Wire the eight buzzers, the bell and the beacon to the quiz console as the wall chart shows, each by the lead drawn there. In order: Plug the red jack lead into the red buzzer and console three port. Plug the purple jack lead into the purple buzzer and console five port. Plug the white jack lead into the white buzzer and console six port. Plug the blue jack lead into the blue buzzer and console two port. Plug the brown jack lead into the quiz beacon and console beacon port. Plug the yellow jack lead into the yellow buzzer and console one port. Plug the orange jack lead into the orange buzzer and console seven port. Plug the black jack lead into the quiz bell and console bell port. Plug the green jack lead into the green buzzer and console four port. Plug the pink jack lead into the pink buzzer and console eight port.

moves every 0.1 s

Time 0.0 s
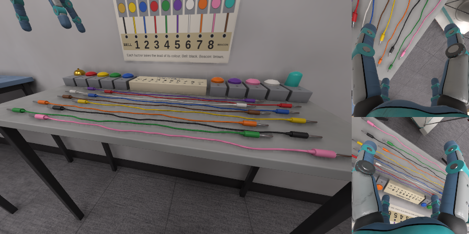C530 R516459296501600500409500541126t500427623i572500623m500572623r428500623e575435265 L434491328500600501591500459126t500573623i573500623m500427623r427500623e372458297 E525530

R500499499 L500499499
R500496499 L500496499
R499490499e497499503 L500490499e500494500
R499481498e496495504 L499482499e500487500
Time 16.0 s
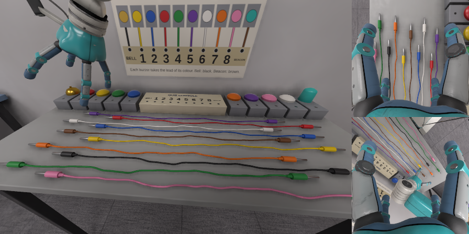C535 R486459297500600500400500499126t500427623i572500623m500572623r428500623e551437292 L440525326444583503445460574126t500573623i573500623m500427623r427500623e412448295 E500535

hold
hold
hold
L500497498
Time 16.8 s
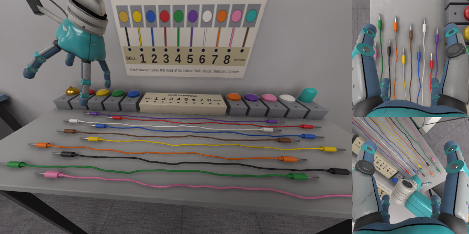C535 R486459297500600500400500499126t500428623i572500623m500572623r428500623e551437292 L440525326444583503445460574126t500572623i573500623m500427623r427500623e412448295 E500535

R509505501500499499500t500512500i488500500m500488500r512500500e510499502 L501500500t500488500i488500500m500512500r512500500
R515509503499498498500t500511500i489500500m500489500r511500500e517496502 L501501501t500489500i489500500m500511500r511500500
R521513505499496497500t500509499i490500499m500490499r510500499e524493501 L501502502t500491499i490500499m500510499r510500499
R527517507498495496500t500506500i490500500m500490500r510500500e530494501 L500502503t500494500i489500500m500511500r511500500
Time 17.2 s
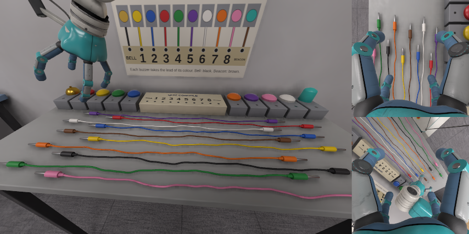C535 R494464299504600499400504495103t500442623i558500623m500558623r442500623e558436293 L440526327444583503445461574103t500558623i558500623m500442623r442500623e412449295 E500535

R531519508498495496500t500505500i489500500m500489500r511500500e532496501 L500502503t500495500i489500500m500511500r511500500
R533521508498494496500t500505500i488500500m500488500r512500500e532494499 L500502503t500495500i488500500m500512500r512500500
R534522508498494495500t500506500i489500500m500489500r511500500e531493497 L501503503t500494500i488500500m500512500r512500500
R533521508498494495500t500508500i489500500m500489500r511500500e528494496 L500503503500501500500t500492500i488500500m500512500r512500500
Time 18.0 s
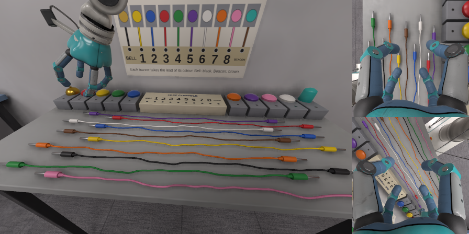C535 R523483307518598495404516478059t500459623i532500624m500532624r468500624e583434291 L440529331444583503446461574059t500541623i531500623m500469623r469500623e414452296 E500535

R532521508498494495500t500512500i494500500m500494500r506500500e521505497 L500503503t500488500i494500500m500506500r506500500
R533522508498495495500t500512500i494500500m500494500r506500500e521511499 L501502503t500488500i494500500m500505500r506500500
R534522509498495495500t500510499i498500499m500498499r502500499e521513499 L501502503t500491500i498500500m500502500r502500500
R533521509499494496500t500507497i486500495m500486495r514500495e521512498 L500502504t500493498i487500496m500513496r513500496
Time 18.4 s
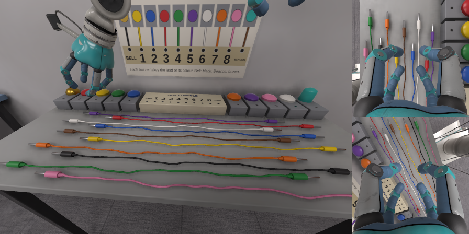C535 R538493312525597493407522469039t500472623i525500623m500525623r475500623e592438291 L440531332444583503446461574039t500528623i525500623m500475623r475500623e415453297 E500535

R533521508499494496500t500503500i498500500m500498500r502500500e520512497 L500503503t500497500i499500500m500501500r501500500
R533522508498495495500t500505499i493500498m500493498r507500498e518512497 L500503503t500494498i492500497m500508497r508500497
R534522509498495495500t500513495i484500492m500484492r516500492 L500503503t500487495i485500492m500515492r515500492
R533521509498494495500t500500501i501500500m500501500r499500500 L500503504500501500500t500499501i504500501m500496501r496500501
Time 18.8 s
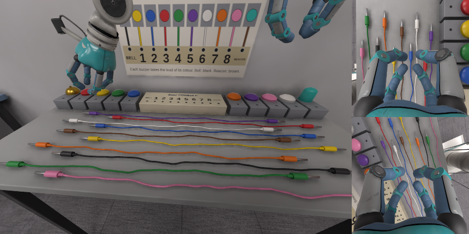C535 R552503316532595493412526461017t500482620i512500618m500512618r488500618e600443289 L440533334444583503446461574017t500518620i512500618m500488618r488500618e416455297 E500535

R533521508498494495500t500497502i508500503m500508503r492500503 L501503503t500503502m500492503
R533521508498494495500 L500502503
R534522508499495496500 L500502503
R533522508499495496500 L500503503
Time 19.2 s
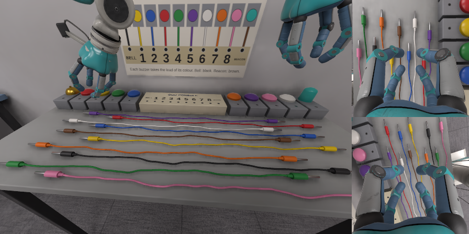C535 R567513320538592493417531453033t500476623i523500623m500523623r477500623e607448287 L440534336444583504447461575033t500523623i523500623m500477623r477500623e417456298 E500535

R533521508498494495500 L500503503
R533521509498494495500e510508496 L500503504
R533522509498495495500e509507496 L501503504
R533521508499495496500 L501502503
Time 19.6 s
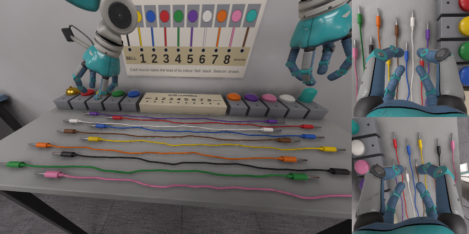C535 R581523324545589494424535445034t500476623i523500623m500523623r477500623e612453286 L441537338444583504447461575034t500524623i524500623m500477623r476500623e419458298 E500535

R534522508498494496500 L500503503
R533521508498494495500 L500502503
R532521508498495495500 L500503503
R531521508499495496500 L500504503500501500500
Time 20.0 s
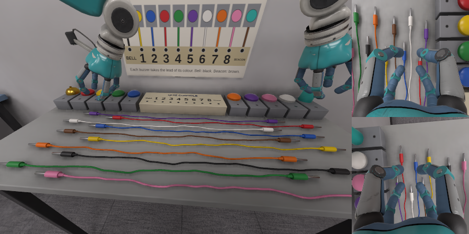C535 R596533328552586495431538438034t500476623i523500623m500523623r477500623e616458284 L440539340444583504447461575034t500524623i524500623m500477623r476500623e420460298 E500535

R530521507499495496500 L501505503
R525521505499496497500 L501507502
R517521504499497498500 L500511501
R510519502500498498500 L499513501
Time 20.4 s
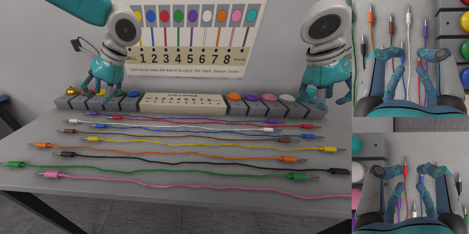C535 R605543331555583496436539433034t500476623i523500623m500523623r477500623e617463283 L441543341444583504447461575034t500524623i524500623m500477623r476500623e421463299 E500535

R505515500 L500512500
R501510500 L500509499
R500506499 L500506499
hold
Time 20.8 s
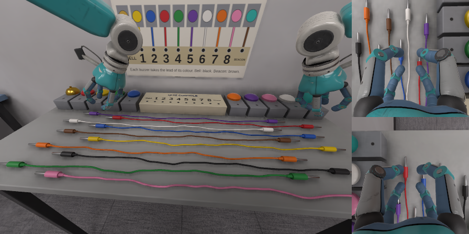C535 R606547331556583497437540433034t500476623i523500623m500523623r477500623e617466284 L441547341444583504447461575034t500524623i524500623m500477623r476500623e422466299 E500535

hold
hold
hold
hold
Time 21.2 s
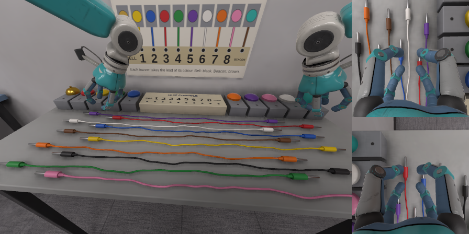C535 R606547331556583497437540433034t500476623i523500623m500523623r477500623e617466284 L441547341444583504447461575034t500524623i524500623m500477623r476500623e422467299 E500535

R500497499
hold
hold
hold
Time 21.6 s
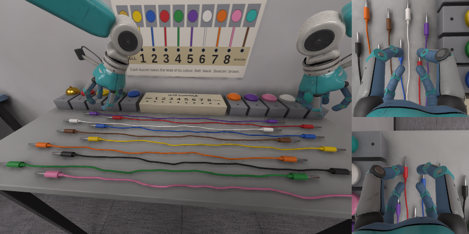C535 R606547331556583497437540433034t500476623i523500623m500523623r477500623e617466284 L441547341444583504447461575034t500524623i524500623m500477623r476500623e422467299 E500535

hold
L500499499501500500500
L500499500
hold
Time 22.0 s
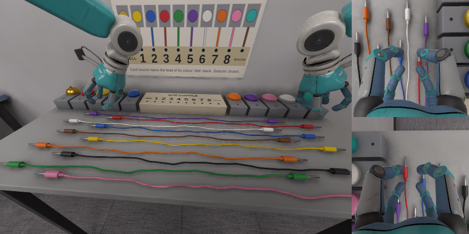C535 R606547331556583497437540433034t500476623i523500623m500523623r477500623e617466284 L441547341444583505447460575034t500524623i524500623m500477623r476500623e422467299 E500535

hold
hold
R501503500 L503503501
R504509502 L506508505
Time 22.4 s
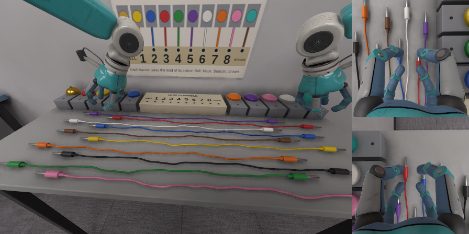C535 R606548331556583497437540433034t500476623i523500623m500523623r477500623e617467284 L441549342444583504447460575034t500524623i524500623m500477623r476500623e423467299 E500535

R507516505 L509513509
R509520507 L510516511500501500500
R507517506499500500500 L509514509
R505512503 L507509507
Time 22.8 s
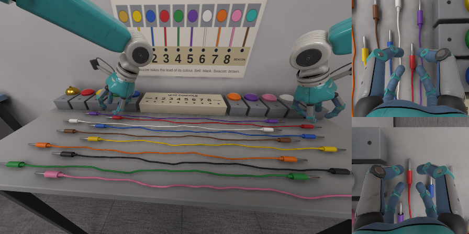C535 R609556334556583496437539433034t500476623i523500623m500523623r477500623e615472285 L445555346444583504448461575034t500524623i524500623m500477623r476500623e429474299 E500535

R503505501 L503504503
R501501500 L501501500
hold
hold
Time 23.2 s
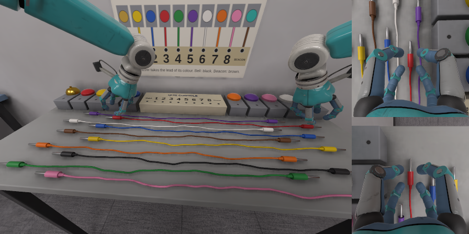C535 R610557334556583496437539433034t500476623i523500623m500523623r477500623e615473286 L446556347444583505448460575034t500524623i524500623m500477623r476500623e431476299 E500535

R500502499 L500502500500501499500
R500506499501500500500 L499506500e503502500
R500510499 L498512500501501500500
R500513499 L499515500
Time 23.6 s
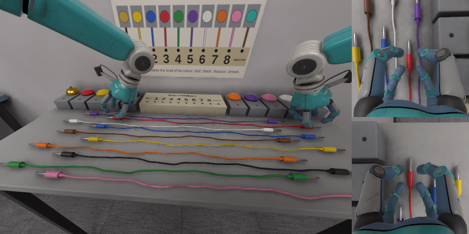C535 R610561334556583496437540433034t500476623i523500623m500523623r477500623e614475286 L445560347445583506448460576034t500524623i524500623m500477623r476500623e432478299 E500535

R500514499 L500516499500501500500
R499512499 L500513500
R500508499 L500509499
R500505499 L500506498
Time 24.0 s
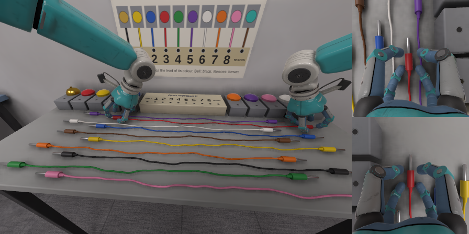C535 R610565335556583497437540434032t500476623i523500623m500522622r478500622e613479287 L445565348445583507449460576032t500524623i524500623m500478622r478500622e434482299 E500535

R500505499 Lm500498501
Rm500503501r497500501
Rm500504502 L499505498m500496502r497500502
Rm500505502r495500502 Lm500495502r496500502
Rt500504500i496500500m500500502r500500502 Lt500496500i496500500m500500502r500500502
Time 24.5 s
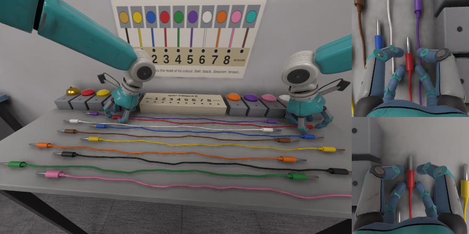C535 R610566335556583497437540434031t500476623i523500623m500520622r479500622e612479287 L446565348445583507449460576031t500524623i524500623m500479622r479500622e434483299 E500535

Rt500505500i495500500m500499502r502500502 Lt500495500i495500500m500502501r502500501
Rt500505500i495500500m500498501r502500501 Lt500495500m500502501r502500501
Rt500505500i495500500m500497501r503500501 Lt500495500i495500500m500503501r502500501
Rt500505500i495500500m500503501r497500501 Lt500495500i495500500m500497501r497500501
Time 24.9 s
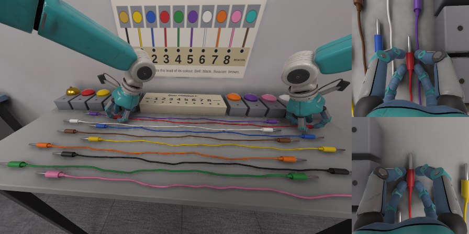C535 R609566335556583497437540433022t500482623i519500623m500517622r483500622e612479287 L446565348445583507449460576022t500518623i519500623m500483622r482500622e434483299 E500535

Rt500505500i495500500r497500501 Lt500495500i495500500
Rt500505500i494500500 Lt500495500i495500500
Rt500505500i494500500 Lt500495500i495500500
Rt500505500i494500499 Lt500495500i495500500
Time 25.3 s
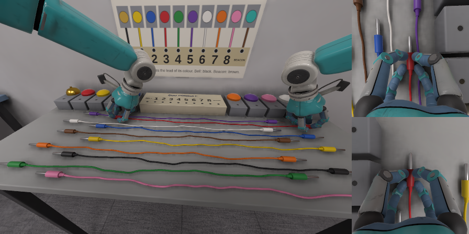C535 R610566335556583497437540433016t500488623i513500624m500517622r483500622e612479287 L446565348445583507449460576016t500512623i513500623m500483622r482500621e434483299 E500535

Rt500505500i494500499 Lt500495500i494500500r496500502
Rt500501500i497500499m500501501r499500501 Lt500500499i496500500
Rt500510493i483500489m500486493r514500493 Lt500493497i490500495m500507498r506500499
R501501499t500507495i487500493m500490496r510500496 L499503498t500493496i490500494r507500498
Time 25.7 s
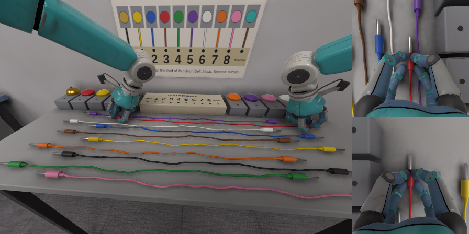C535 R610566335556583497437540434013t500490623i511500624m500517622r483500622e612479287 L446565348445583507449460576014t500510623i511500624m500482622r482500622e434483299 E500535

R500497499t500504497i490500495m500494498r506500498 L499499499
R499491499t500504498i490500495m500494498r507500498 L500493499
R498484500m500492497r510500496 L501485499
R497477500t500504498i491500495m500492496 L503477498t500496498i493500497m500507497r506500498
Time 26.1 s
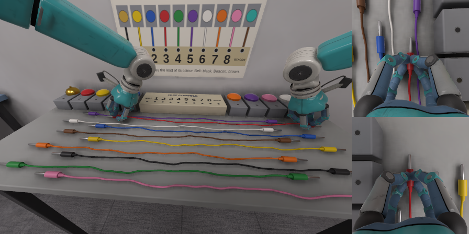C535 R609563334556583496437540433009t500493621i507500622m500516622r484500622e613477286 L446563347445583506449460576009t500506622i507500622m500484622r483500622e433480299 E500535

R496475499t500505497i490500494m500490495r511500495 L504475498t500495498i492500496m500508496r507500497
R496478499t500506497i489500493m500489495r512500494 L504478499t500494497i491500495m500510496r508500496
R497487500t500506496i488500492m500488494r513500493 L502487499i490500494m500511495r509500495
R499495499t500507496i487500491m500487493r514500492 Lt500493496i489500493m500512495r511500495
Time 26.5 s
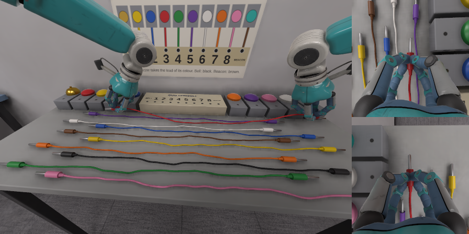C535 R608555334556583497437540433008t500494621i506500621m500515622r484500622e615473286 L447555347445583506449460576008t500506622i507500622m500484622r484500621e432475299 E500535

Ri486500491m500486493r515500492 L500498499t500492495i488500492m500513493r511500494
Rt500508495i485500490m500485491r516500491 Lt500491495i487500492m500514493r512500494
Rt500509495i484500489m500484491r517500491 Lt500491494i486500491m500515492r514500493
Rt500509494i483500488m500483490r518500490 Lt500490493i485500490m500516491r515500492
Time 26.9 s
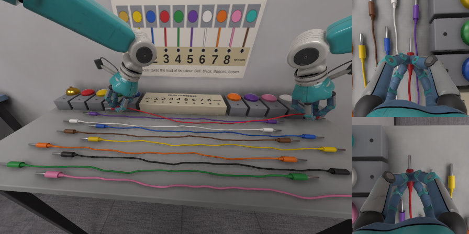C535 R608555334556583496437540433007t500495620i506500621m500515621r484500622e615472285 L447554347445583506449460576007t500505621i506500621m500485622r484500621e432475299 E500535

Rt500510493i482500487m500482489r519500489 Lt500489493i484500489m500517490
R497496500501500501500t500511493i481500486m500481489r520500488 L499496500500499499500t500489493i482500488m500518489r517500491
R492491501502501502500t500511493i480500485m500480488r521500487 L497491500501498497500t500488492i481500487m500519489r518500490
R484483502503504505500t500512492i479500484m500479487r522500486 L492484501502497494500i481500486m500520488r519500489
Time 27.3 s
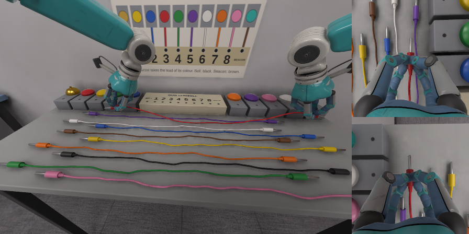C535 R606553335555584497436540434006t500495620i506500621m500515621r485500622e615472285 L447553347446584506447461575006t500505621i506500621m500485621r485500621e430474299 E500535

R477477503505506507500i478500483m500478486r523500485 L489478502504495492500t500487491i480500485m500521487r520500488e477478500
R470470504507507509500t500513491i477500482r524500484 L486470504505494489500t500486490i479500484m500522486r521500487
R465465505507508511500r524500485e499481500 L484464504505493487500t500485490i478500484m500523486r522500487
R462461506507509513500 L482462504505492486500i477500483m500523485r523500486
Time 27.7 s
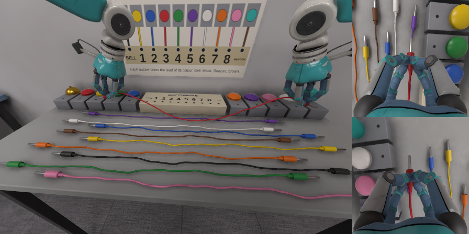C535 R594542337543590500425536445005t500496620i506500621m500514621r485500621e615466285 L441542349459591508435465568005t500504621i506500621m500486621r485500621e417463298 E500535

R461461507508509513500 L481462504505491486500t500485490
R462463506508509512500m500478485 L481464504505491486500
R461463507508509512500 L482463505506491486500t500485489
R460466508508509513500 L481467506506492486500
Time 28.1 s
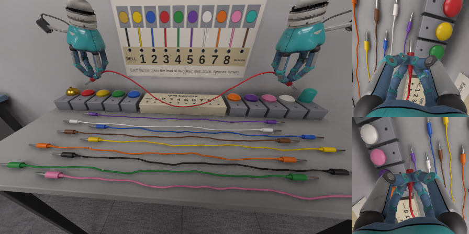C535 R576526340526596506412526459005t500496620i506500621m500514621r485500621e613460286 L434527352478597511421475556005t500504621i506500621m500486621r485500621e401454292 E500535

R460472510508509513500m500478486 L482472508506492485500
R459478513509509513500e487493507 L482478511505491485500
R458483516509510513500 L481483514505491485500
R457486517509510513500 L480487515506491485500e481500487
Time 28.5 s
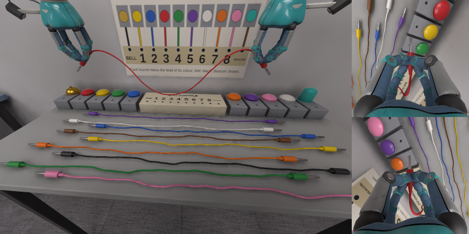C535 R558516346508598516404512475005t500496620i506500621m500514621r485500621e608456289 L426516357498598518411490544005t500504621i506500621m500486621r485500621e390452286 E500535

R458488518509510514500 L480489515507491485500e482502488
R458490518509509514500 L480489515507491485500
R457491518509509513500 L480490516506491484500
R456490518509510513500 L481491516506491484500
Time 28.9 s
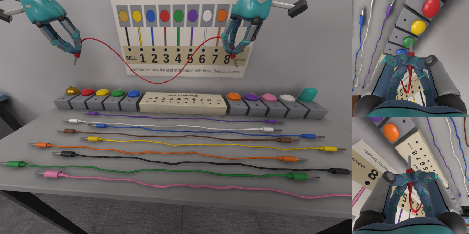C535 R539512354492595529401495489005t500496620i506500621m500514621r485500621e600458293 L418512364517594529405508531005t500504621i506500621m500486621r485500621e383455282 E500535

R457490518509510514500 L480491515506491485500
R458492517509510514500 L481492514506491485500
R459494516509510513500m500477485r525500484e479505507 L481494514507491485500
R459497515509510513500e478506507 L482497513507491485500
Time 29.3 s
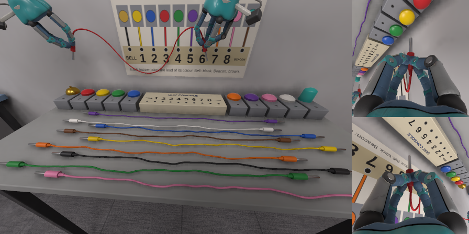C535 R520509362479588542403475503005t500496620i506500621m500514621r485500621e590461297 L410509371533585540406527520005t500504621i506500621m500486621r485500621e378459279 E500535

R460499514510510514500e479509506 L482499511506491484500e493508496
R462503511509509513500t500515488i473500477m500474481r528500480 L483503509506492485500
R466505510508509512500t500518486i471500474m500471478r531500477 L485505508506492486500
R471513507507508510500t500518485i470500472m500470476r532500475 L487513506505493488500m499523485r523501485
